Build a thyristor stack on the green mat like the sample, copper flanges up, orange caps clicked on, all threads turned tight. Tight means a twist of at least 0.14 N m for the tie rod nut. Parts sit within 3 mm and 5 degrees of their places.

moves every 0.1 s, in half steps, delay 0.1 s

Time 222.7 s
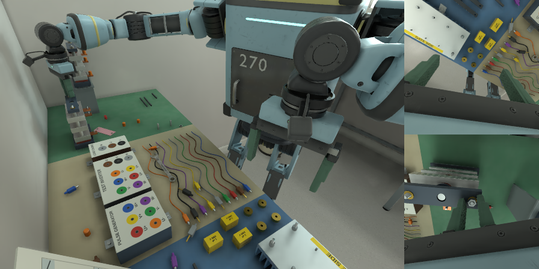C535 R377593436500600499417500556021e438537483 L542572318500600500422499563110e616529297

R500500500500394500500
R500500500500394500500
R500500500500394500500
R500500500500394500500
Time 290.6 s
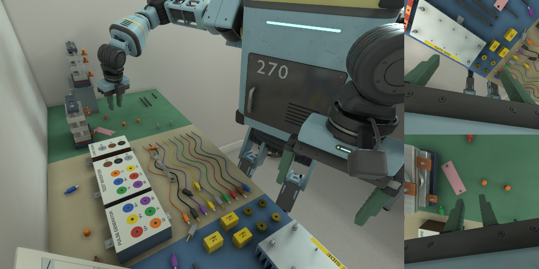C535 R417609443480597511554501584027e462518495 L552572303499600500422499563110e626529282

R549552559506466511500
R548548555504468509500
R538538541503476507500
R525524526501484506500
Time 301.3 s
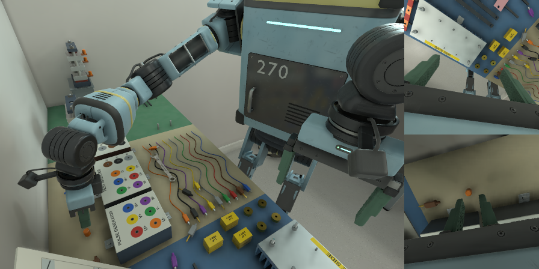C535 R435623322489599492448501586027e468559398 L552572303500600500422499563110e626529282

R498502500
hold
hold
R498510502
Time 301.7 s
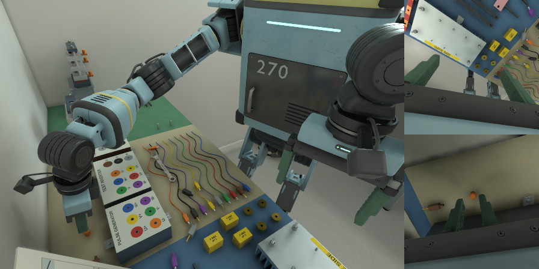C535 R435624320488599492448501586027e470559395 L552572303500600500422499563110e626529282

R500524502
R500536502
R500540500
R500536500
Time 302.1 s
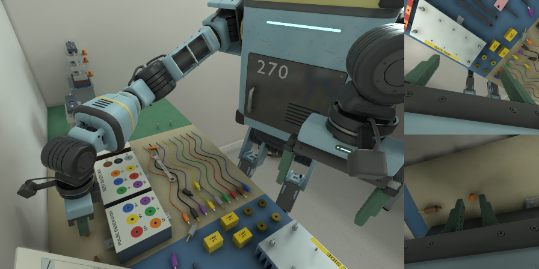C535 R435628320488599492448501586027e471560394 L552572303500600500422499563110e626529282

R500524500
R500512500
hold
hold
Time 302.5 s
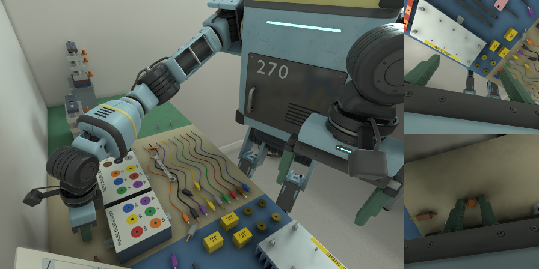C535 R435634320488599492448501586027e474561392 L552572303500600500422499563110e626529282

R500500500500500500473
hold
hold
hold
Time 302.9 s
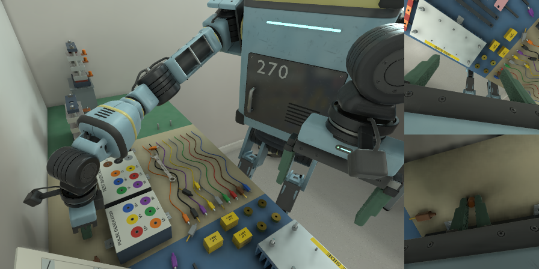C535 R435634320488599492448501586013e474561392 L552572303499600500422499563110e626529282

hold
hold
R500478502
R498456510
R491446533e451496559
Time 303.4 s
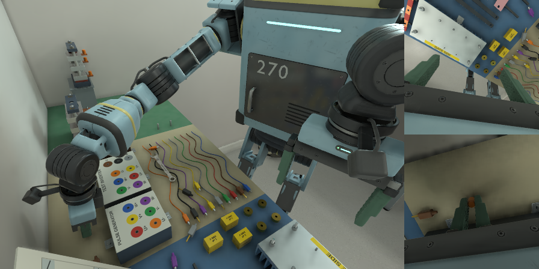C535 R435631321488599492448501586013e473561393 L552572303500600500422499563110e626529282

R488446557
R483452578
R482462594
R480470602
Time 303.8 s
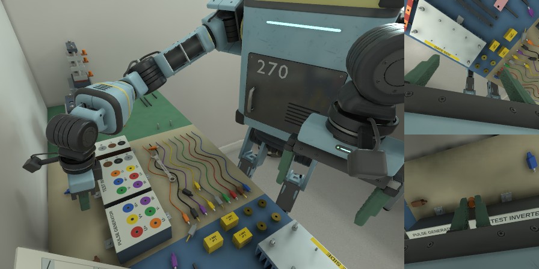C535 R432620334488599492448501586013e462561410 L552572303499600500422499563110e626529282

R478474604
R478476604
R478476602
R478474604e481474600
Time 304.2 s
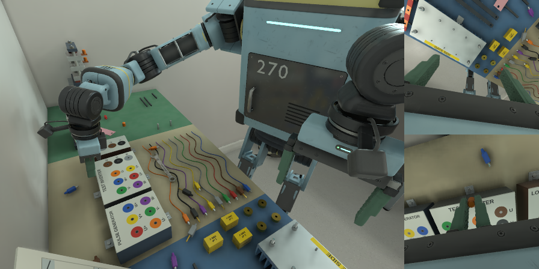C535 R427614356488599491448501586013e454561433 L552572303499600500422499563110e626529282

R478474602e485466597
R474476601
R469474600
R465476597
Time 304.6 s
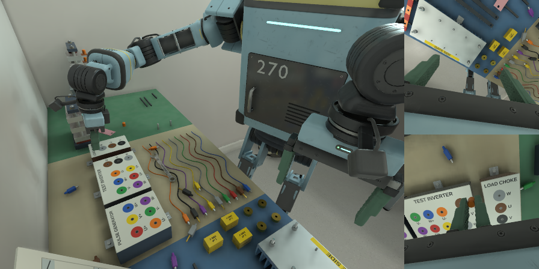C535 R422608379488599492448501586013e451554455 L552572303499600500422499563110e626529282

R459474596
R454474592
R448474591
R446474591
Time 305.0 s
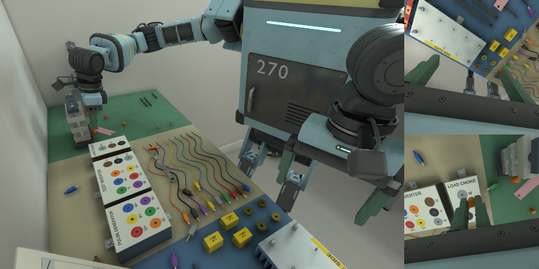C535 R413602400488599492448501585013e452545472 L552572303499600500422499563110e626529282

R445476586
R442474588
R442474588
R442476588
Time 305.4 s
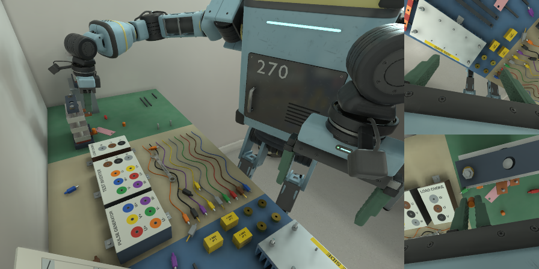C535 R400597419488599492448501585013e455535483 L552572303499600500422499563110e626529282

R444480588
R448494581
R452512574
R464538556
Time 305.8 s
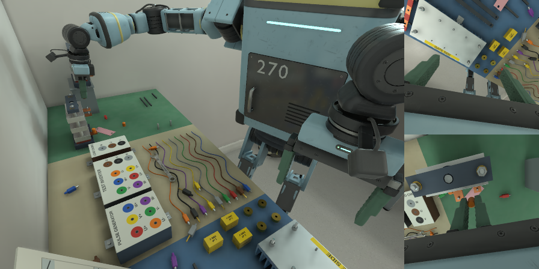C535 R388594438488599492448501585013e457530487 L552572303499600500422499563110e626529282

R476560536
R488562518
R496550507
R500528502
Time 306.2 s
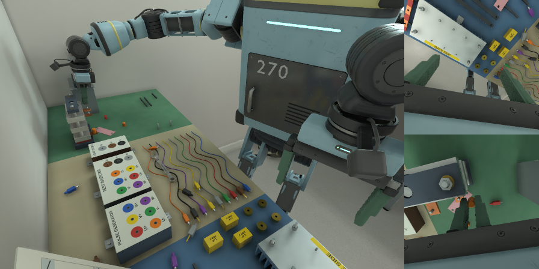C535 R384606445488599492448501585013e456533486 L552572303500600500422499563110e626529282

R500510500
hold
hold
R510504484
R519506469
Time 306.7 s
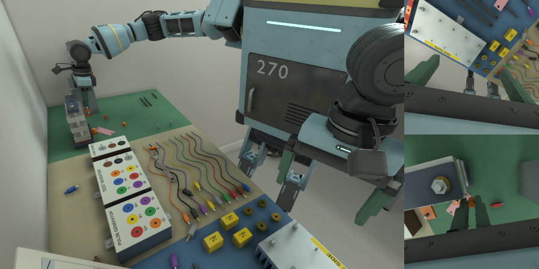C535 R384608445487599492448500585013e456535485 L552572303499600500422499563110e626529282

R521506468
R516504475
R509504486
R503504495
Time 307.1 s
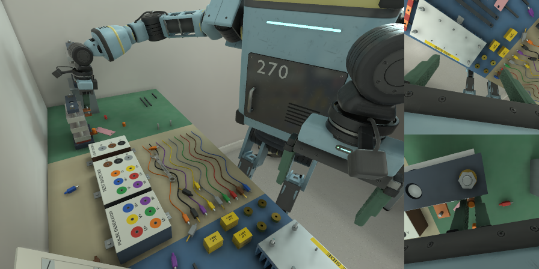C535 R388609439487599492448500585013e456535485 L552572303500600500422499563110e626529282

R500510500
R500516500
R500514500
R500512500
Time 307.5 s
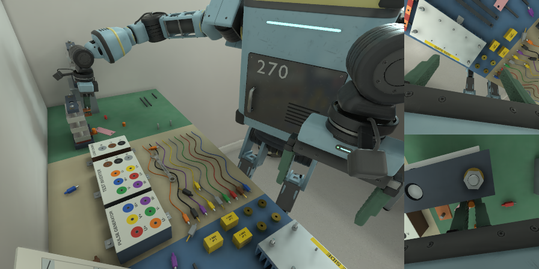C535 R388611438488599492448500585013e456536485 L552572303500600500422499563110e626529282

hold
hold
hold
R500508500
R498514500
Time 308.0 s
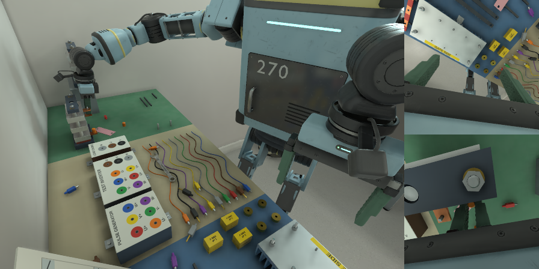C535 R388613438487599492448500586013e456537484 L552572303499600500422499563110e626529282

R498520500
R498526500
R498528498
R498530498
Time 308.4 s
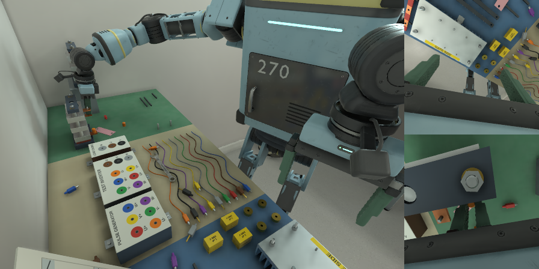C535 R388613438487599492448500586013e456537484 L553572303499600500422499563110e626529282

hold
hold
R500522498
R500514498
R500506498
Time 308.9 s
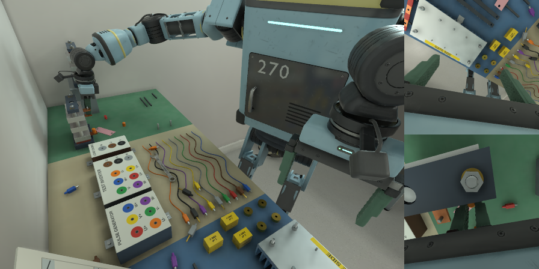C535 R388613438487599492448500586013e456537484 L552572303499600500422499563110e626529282

R500500498
R502496498500500498500
R502494498
hold
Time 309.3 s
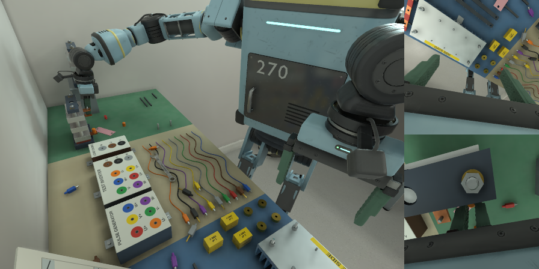C535 R388613438488599492448500586013e456537484 L552572303500600500422499563110e626529282

hold
R500496498500500500510
hold
hold
R502500502
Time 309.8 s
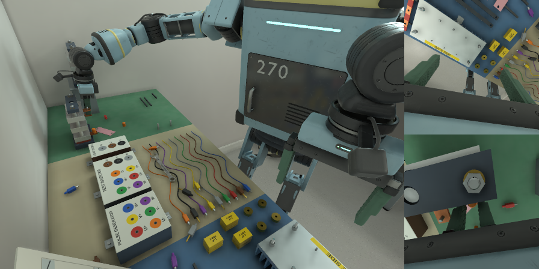C535 R388612438487599492448500586023e456537484 L552572303499600500422499563110e626529282

hold
hold
hold
R500486500
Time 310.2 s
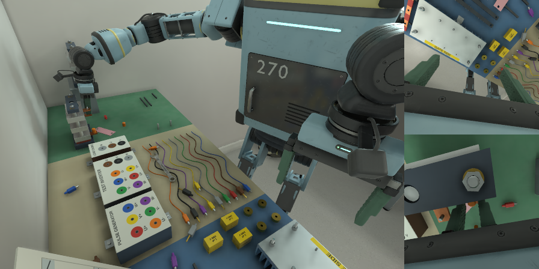C535 R388612438488599492448500586023e456537484 L552572303499600500422499563110e626529282

R502472500
R509474504
R523488509
R545510520501500496500
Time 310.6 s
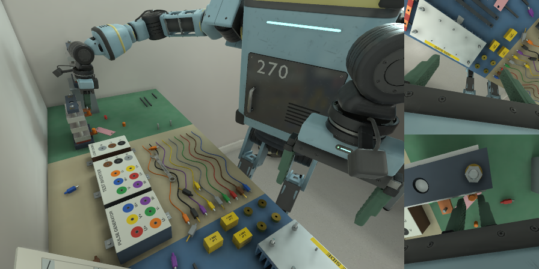C535 R389608439488599492448500586023e457534486 L552572303499600500422499563110e626529282

R563528530504500493504
R573542532506500491500
R575550532506500489500
R573552532504500489500
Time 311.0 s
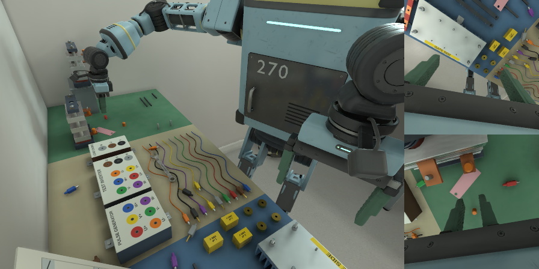C535 R403614445493600496448500585027e459526492 L552572303499600500422499563110e626529282

R566546528504500491500
R550534523504500493500
R534522515503500495500
R515510507
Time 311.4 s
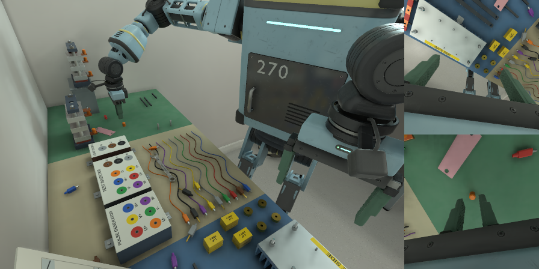C535 R416623450499600498448501586027e461522493 L552572303499600500422499563110e626529282

hold
R500500500
hold
R500504500
R500516500
R500528500
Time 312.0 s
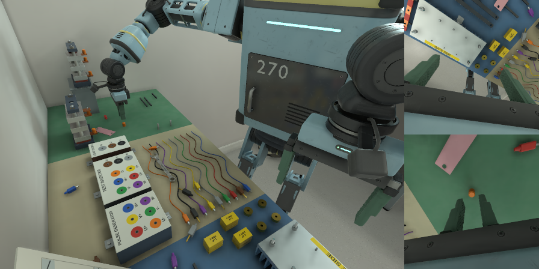C535 R417624451500600499448501586027e461522494 L552572303499600500422499563110e626529282

R500538500
R500540500
R500532500
R500520500
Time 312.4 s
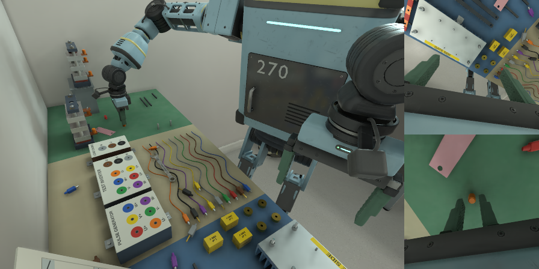C535 R417632451500600499448501586027e460527492 L552572303500600500422499563110e626529282

R500508500
hold
hold
R500500500500500500473
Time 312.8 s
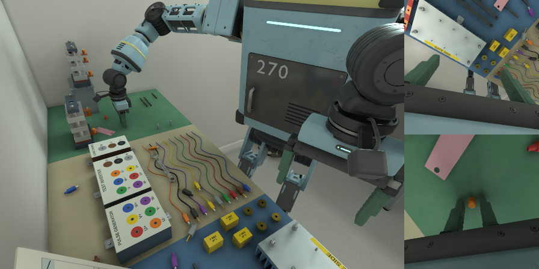C535 R417634451500600499448501586027e460529492 L552572303499600500422499563110e626529282

hold
hold
hold
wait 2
R496482499
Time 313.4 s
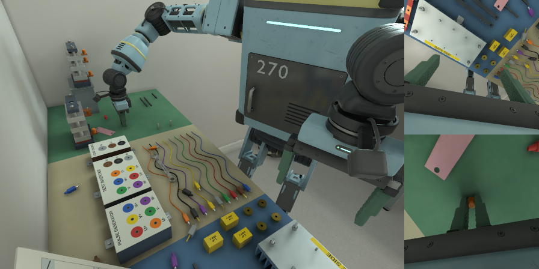C535 R417634451500600499448501586013e460529492 L552572303500600500422499563110e626529282

R489462494
R475442484
R460430477
R449426473
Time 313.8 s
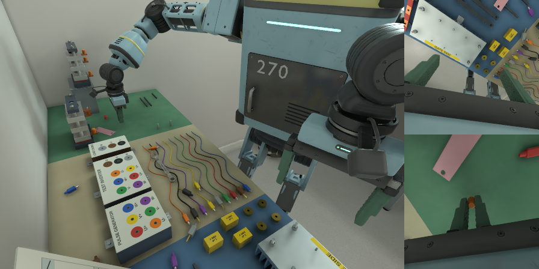C535 R414627449499600499448501586013e460526492 L552572303500600500422499563110e626529282

R447428470
R445428468
R444430467
R444432467e481532465
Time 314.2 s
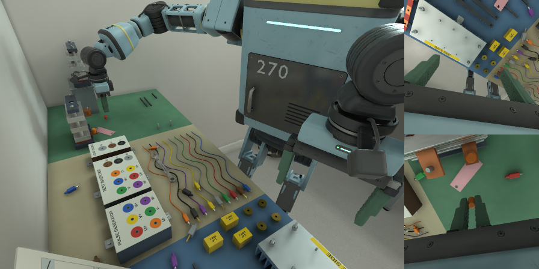C535 R403611443500600499448501586013e458529490 L552572303500600500422499563110e626529282

R445438470e480528459
R452452473
R461470479
R476494487
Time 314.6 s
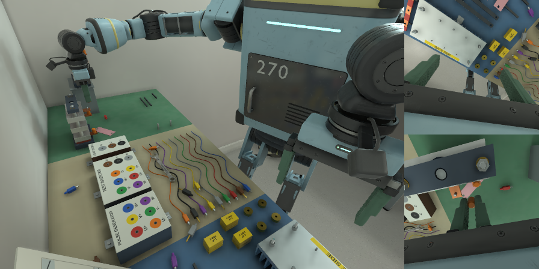C535 R391597437500600499448501586013e454535482 L552572303499600500422499563110e626529282

R489508494
R497510497
hold
hold
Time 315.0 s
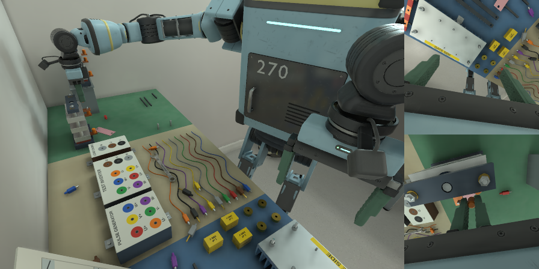C535 R388597435500600499448501586013e453538477 L552572303500600500422499563110e626529282

hold
R513504488
R525508477
R528508475
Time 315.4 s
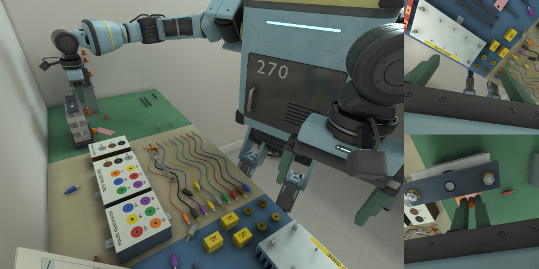C535 R390598433499600499448501586013e453538478 L552572303500600500422499563110e626529282

R521506480
R511504488
R503504495
R500510500
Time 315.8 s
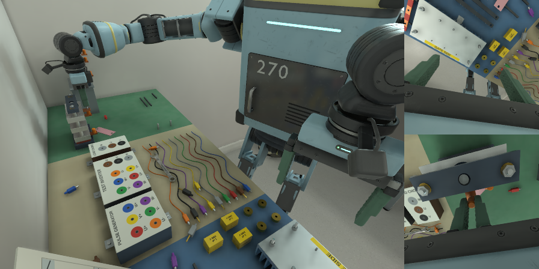C535 R393599429499600499448501586013e453538479 L552572303500600500422499563110e626529282

R500516500
R500514500
R500512500
hold
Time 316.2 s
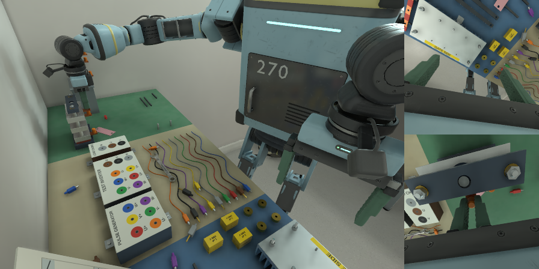C535 R393602429500600499448501586013e453539478 L552572303500600500422499563110e626529282

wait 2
R500510500
R500516500
R500520500
R500526502
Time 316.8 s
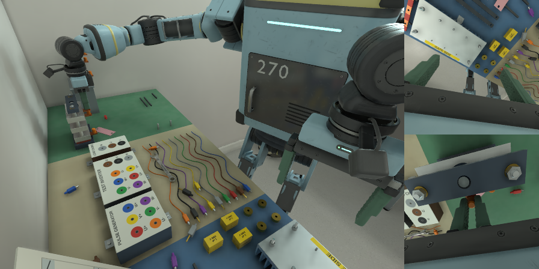C535 R393602429499600499448501586013e453539478 L552572303499600500422499563110e626529282

R500528500
R500530500
R500530500
hold
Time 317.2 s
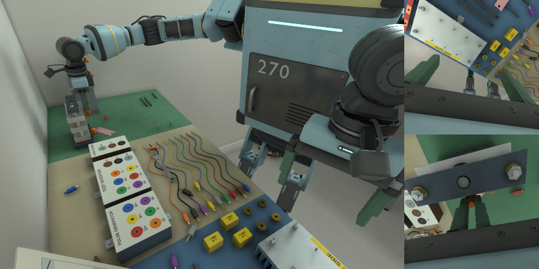C535 R393602429498600499449500586013e453539478 L553572303499600500422499563110e626529282

R500522500
R500514500
R500506500
R500500500
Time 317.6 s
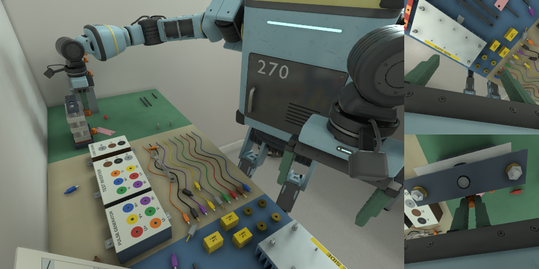C535 R393602429499600499448500586013e453539478 L552572303500600500422499563110e626529282

R500498500
R500496500
hold
R500496500
hold
